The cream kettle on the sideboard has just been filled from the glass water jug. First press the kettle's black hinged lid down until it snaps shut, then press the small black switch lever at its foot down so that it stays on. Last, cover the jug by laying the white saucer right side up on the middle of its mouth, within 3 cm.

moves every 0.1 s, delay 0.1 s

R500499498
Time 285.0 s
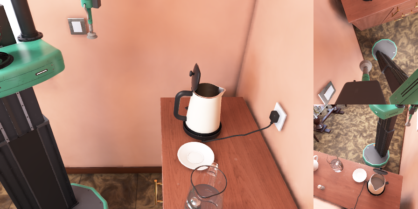C537 R432599500493599509480508402040e391489442

R500501498
R500507499e501508501
R500514498e501516501
R499520498e501521501
R500524499e502522503
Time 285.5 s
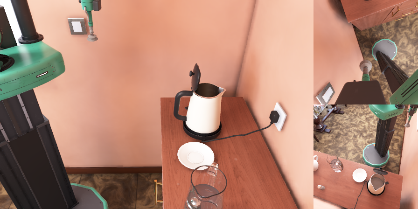C537 R432603500493599509480507402040e391492443

R500525499e503523503
R500523498e502522502
R499521498e501522501
R499520498e501522501
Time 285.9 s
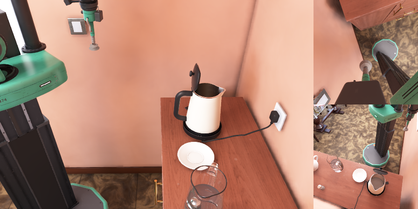C537 R432612500493599509480508402040e391502443

R500519498e501521501
R500519498e501521501
R500519499e501521501
R500520499e501522501
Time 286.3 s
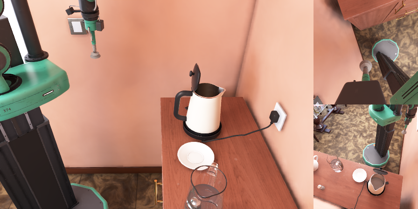C537 R432622500493599509480508402040e391511443

R500520499e501522501
R500516498e500521500
R500510498e499516499
hold
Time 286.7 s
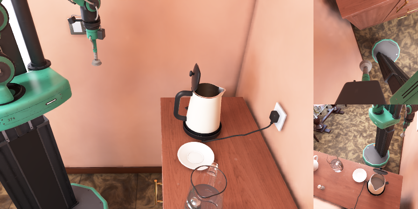C537 R432631500493599509480507402040e391520443

hold
hold
hold
hold
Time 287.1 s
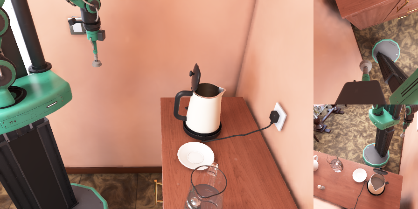C537 R432631500493599509480508402040e391522442

R507499496501502499500
R517497492502505498500
R530496487503509495500
R540495484503512492500
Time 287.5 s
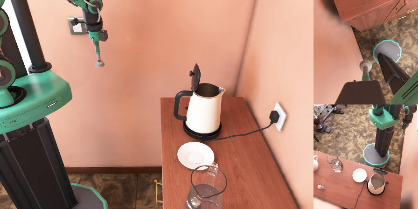C537 R435631498495599511477509403040e391521441

R545495482503513489500
R549494481503513487500
R549494481504513487500
R550493480505512487500
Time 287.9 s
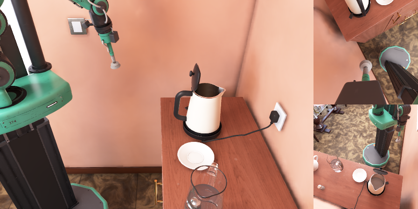C537 R457629490514598515460520411040e392521438

R550493480506511487500
R550492480507511487500
R550492479507510487500
R550493480507509487500
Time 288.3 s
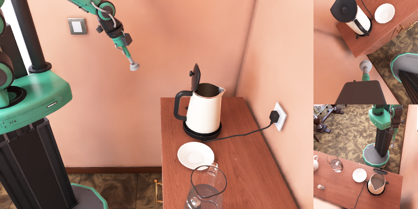C537 R479626482535592520451536421040e395521435

R550493481507509487500
R551493480506509487500
R550494481505508488500
R550495482504507488500
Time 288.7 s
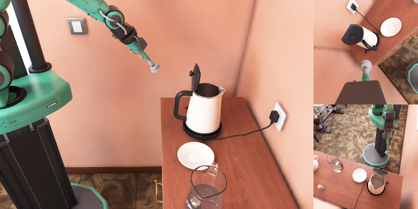C537 R501623473553582522449552432040e401523433

R547496483503506490500
R543497484503505491500
R533498488502504493500
R521500492501503496500
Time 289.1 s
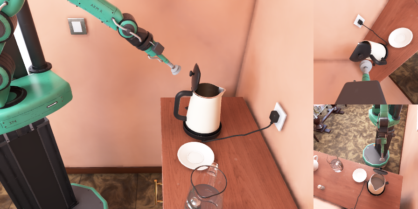C537 R521622467566573521451562438040e410528433

R510499495
hold
R499499498500500499500
hold
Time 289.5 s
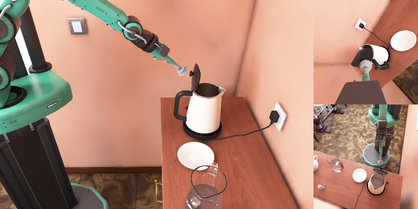C537 R525622466568571520451563440040e414530433

hold
hold
hold
R498499499
R498498498
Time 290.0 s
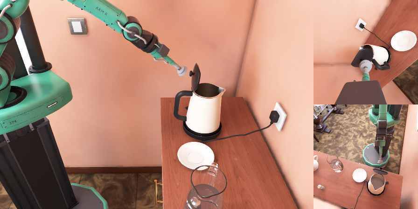C537 R525622466568571520452563439040e414530433

hold
hold
hold
R506504502
R512508505
